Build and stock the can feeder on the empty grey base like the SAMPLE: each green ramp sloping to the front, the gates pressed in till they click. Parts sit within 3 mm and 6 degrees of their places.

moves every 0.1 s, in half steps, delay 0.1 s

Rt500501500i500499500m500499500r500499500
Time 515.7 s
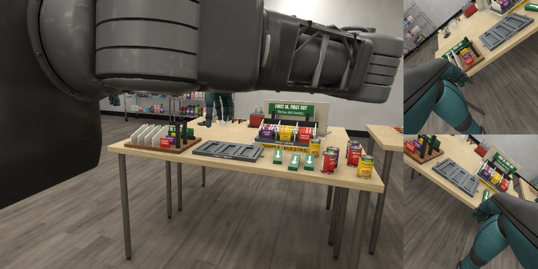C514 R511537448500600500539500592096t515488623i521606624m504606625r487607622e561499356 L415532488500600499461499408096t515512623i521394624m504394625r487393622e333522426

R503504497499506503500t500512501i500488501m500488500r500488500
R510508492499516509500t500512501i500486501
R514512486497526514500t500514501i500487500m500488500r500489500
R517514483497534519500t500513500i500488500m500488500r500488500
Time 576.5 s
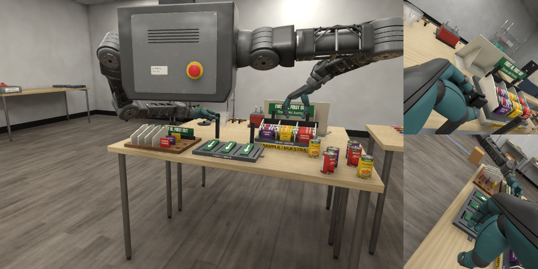C514 R602548536501600499406501535048t515515624i521579626m504579625r487579622e627479445 L523568623588531465464497407011t515467625i524442626m507441626r490458556e415540548

L498518501
hold
hold
hold
hold
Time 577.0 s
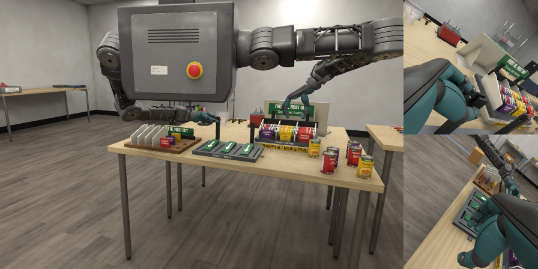C514 R602548536501600499406501535048t515515624i521579626m504579625r487579622e627479445 L523571623589531466465497407011t515467625i524442626m507441626r490458556e418542547

L500502500
L500504500
L500508500
L502510499
L502512499
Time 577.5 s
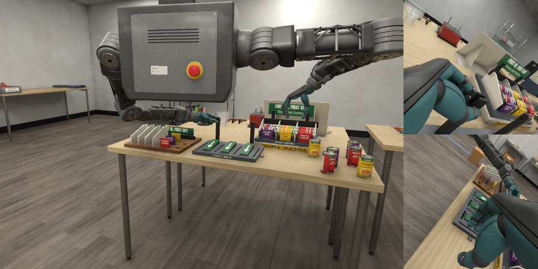C514 R602548536501600499406501535048t515515624i521579626m504579625r487579622e627479445 L523572623589531466465497407011t515467625i524442626m507441626r490458556e418542547

L502512499
L500512500
L498512501
L498510501
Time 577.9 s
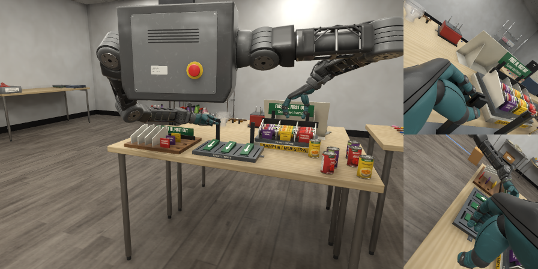C514 R602548536501600499406501535048t515515624i521579626m504579625r487579622e627479445 L523575623589531465465497407011t515467625i524442626m507441626r490458556e420543546

hold
L500506500498500501500
hold
hold
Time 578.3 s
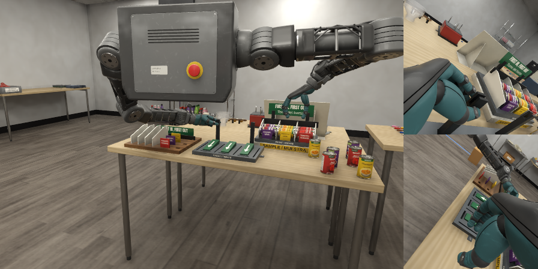C514 R602548536501600499406501535048t515515624i521579626m504579625r487579622e627479445 L523576623589530465465497407011t515467625i524442626m507441625r490458556e421543546

L500500500500500500500
hold
hold
hold
hold
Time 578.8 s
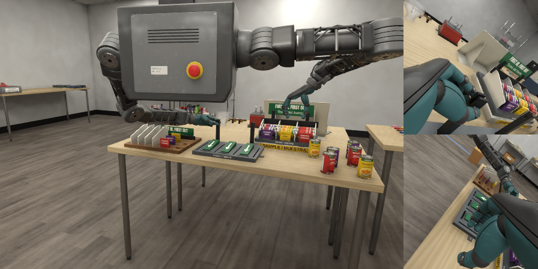C514 R602548536501600499406501535048t515515624i521579626m504579625r487579622e627479445 L523575624589530465465497407011t515467625i524442626m507441625r490458556e421543546

Lt500492498i499505499m500503499
Lt499500500i500501500m500501500
Lt500502500i500498500m500498500
Lt500504500i500496500m500496500
Lt500504500i500495500m500495500
Lt500502500i500495500m500497500r500500501
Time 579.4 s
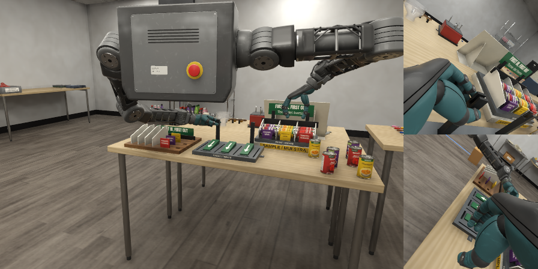C514 R602548536501600499406501535048t515515624i521579626m504579625r487579622e627479445 L523576624589530465465497407018t515471625i524439627m507438626r490458556e421543546

Lt500499499i500497499r500501505
Li500499499r500501505
Lt500503499i500496499m500496499r500501506
Lt500504500r500501505
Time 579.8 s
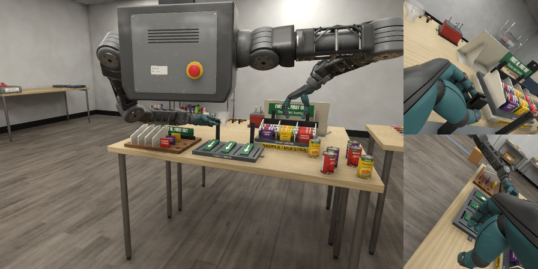C514 R602548536501600499406501535048t515515624i521579626m504579625r487579622e627479445 L523576624589530465465497407021t515471624i524435626m507436626r490459561e421543546

Lr500501504
hold
L500482500r500500501
L500448500r500500501
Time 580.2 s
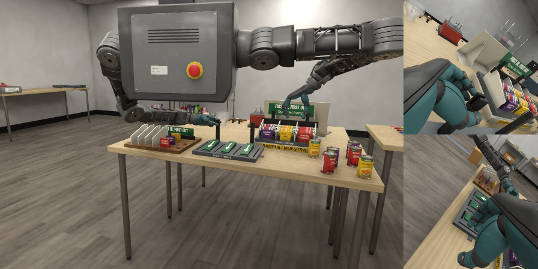C514 R602548536501600499406501535048t515515624i521579626m504579625r487579622e627479445 L523575623589530465465497407028t515475624i524431625m507432625r490460565e421543546

L489430502507504503500t500497500i500501500
L472440504514508508500t501493499i499503500m499502500r500500499
L455468504524512511500t500498500i500501500m499500500r499500500
L447488502529516512500t500494499i500503500m500503500r500500499
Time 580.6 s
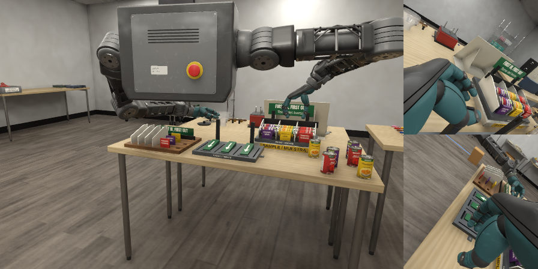C514 R602548536501600499406501535048t515515624i521579626m504579625r487579622e627479445 L520564624586536465462501408023t515471624i523433625m506433625r490460565e414539548

L443500503532518513500t500501500i500501500m500500501r500500501
L441504504532520513500t500495499i500503499m500503499r500500499
L439504505535518514500t500501500i500501500m500501500r500500501e471488502
L441504504535518514500t500495499i500503499m500503499r500500499
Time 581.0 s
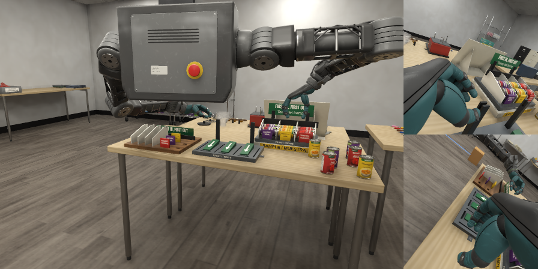C514 R602548536501600499406501535048t515515624i521579626m504579625r487579622e627479445 L508565625578551464450517415018t515468623i524436625m506435625r490460565e408538548

L441502504533518515500t500504501i500498501m500499501r500500501
L443504503532518513500t500498500i500501500m500501500r500499500
L443504503532518513500t500504501i500498501m500499501r500500501
L443506503533518515500i500501500m500501500
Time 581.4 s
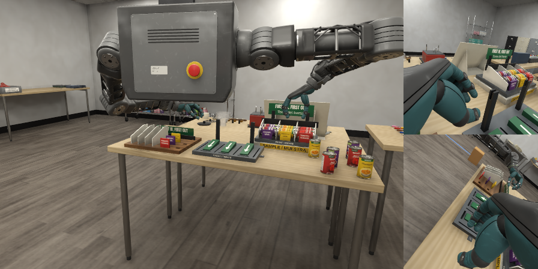C514 R602548536501600499406501535048t515515624i521579626m504579625r487579622e627479445 L496566625569566469438531428018t515468624i524436625m506435625r490460566e402536548

L441504504533518515500
L443504503533518515500
L442504501533518515500
L442504501533518515500
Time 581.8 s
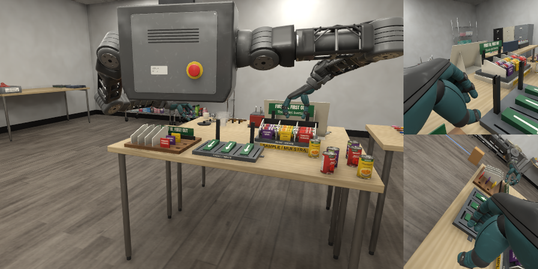C514 R602548536501600499406501535048t515515624i521579626m504579625r487579622e627479445 L484567626558578478426538444020t515471624i524436625m506436625r490460566e397534547

L442506501532520513500
L442506501532520513500e470486493
L442506501533518515500
L440506502533518515500
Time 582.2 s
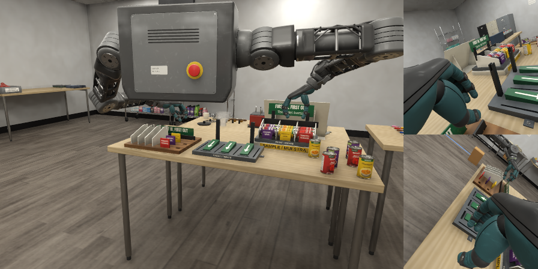C514 R602548536501600499406501535048t515515624i521579626m504579625r487579622e627479445 L472569627548587490417542464020t515471624i524436625m506436625r490460566e392532546

L441506499533518515500
L443506500534518512500
L442506501535518514500
L442508501533518515500
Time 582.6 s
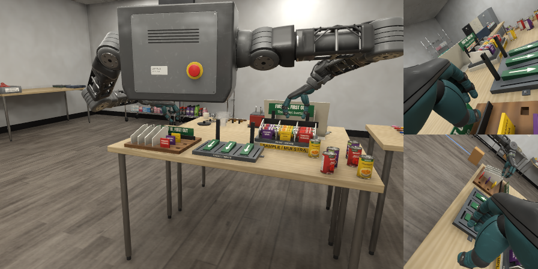C514 R602548536501600499406501535048t515515624i521579626m504579625r487579622e627479445 L458570628538592508409539487020t515471624i524436625m506436625r490460566e384530542

L441508499533518515500
L441508499532518513500
L441508499532518513500
L442508501533518515500e469486481
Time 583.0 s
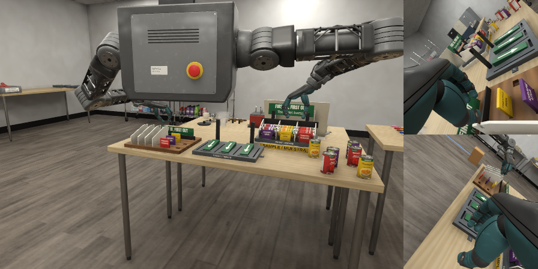C514 R602548536501600499406501535048t515515624i521579626m504579625r487579622e627479445 L447572629532592523405532504020t515471624i524436625m506436625r490460566e380529539

L442508501533518515500
L439508500533518515500
L441508499533518515500
L441510499533518515500
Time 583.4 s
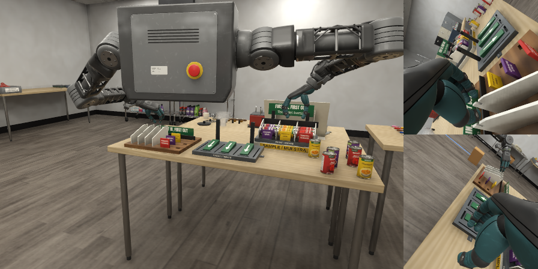C514 R602548536501600499406501535048t515515624i521579626m504579625r487579622e627479445 L435573629527588540405519522020t515471624i524436625m506436625r490460566e374527536

L442508501532516513500
L442510501531516511500
L453516501525514510500
L469528500517508508500
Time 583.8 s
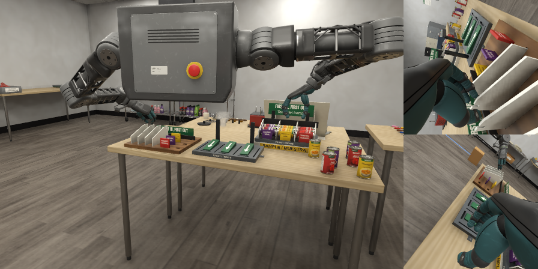C514 R602548536501600499406501535048t515515624i521579626m504579625r487579622e627479445 L424575630526579555407505536020t515471624i524436625m506436625r490460566e369525531

L487526501508504505500
L497516499
L500504500
hold
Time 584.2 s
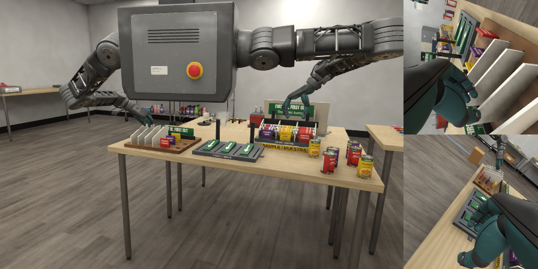C514 R602548536501600499406501535048t515515624i521579626m504579625r487579622e627479445 L421579630525577559408500539020t515471624i524436625m506436625r490460566e369526529

hold
L500520500
L500540500
L501552497
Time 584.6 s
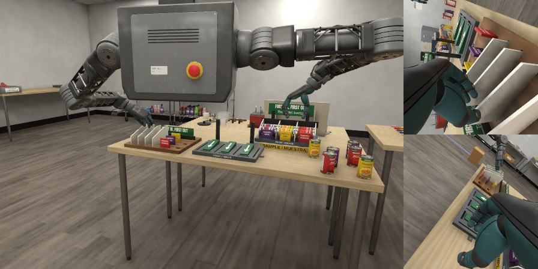C514 R602548536501600499406501535048t515515624i521579626m504579625r487579622e627479445 L421581630525577559408500539020t515471624i524436625m506436625r490460566e369527529

L501546497e510512501
L499528498
L498510501
hold
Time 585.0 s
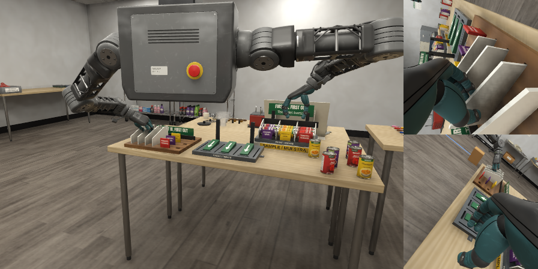C514 R602548536501600499406501535048t515515624i521579626m504579625r487579622e627479445 L421589630525577559408500539020t515471624i524436625m506436625r490460566e372530530

Lt500495500i500505500m500505500
hold
Li500505500m500505500
Lt500496500i500505500m500505500
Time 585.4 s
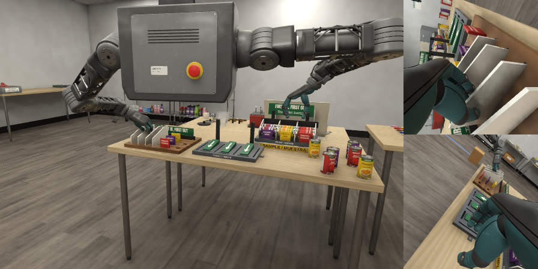C514 R602548536501600499406501535048t515515624i521579626m504579625r487579622e627479445 L421589630525577558408500539012t515467624i524440625m506440625r490460566e372530530

Lt500496500i500505500m500505500
Lt500496500i500505500m500505500
Lt500496500i500505500m500505500
Lt500492497i499504498m500503498r500500499
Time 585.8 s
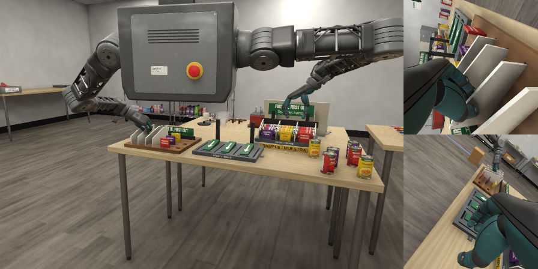C514 R602548536501600499406501535048t515515624i521579626m504579625r487579622e627479445 L421589630525577559408500539003t515464625i524446626m506446626r490460566e372530530

Lt503475489i497511495m499510494r500500497
Lt505461477i495518490m498517488
L500496500t506459474i495521488m498520487r500500497
L500476500t506459475i494522488m498521487r500500497
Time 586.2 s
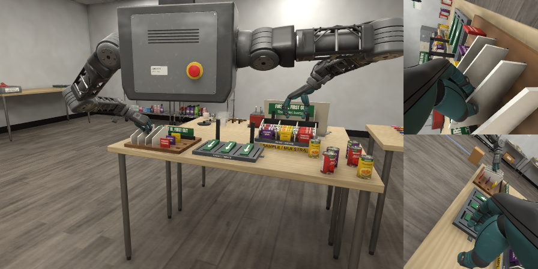C514 R602548536501600499406501535048t515515624i521579626m504579625r487579622e627479445 L421589630525577558408500539000t515460623i525447625m507447625r490460563e372530530

L500456500t506460475r500500497
L498462501r500500497
L498482501r500499497
hold
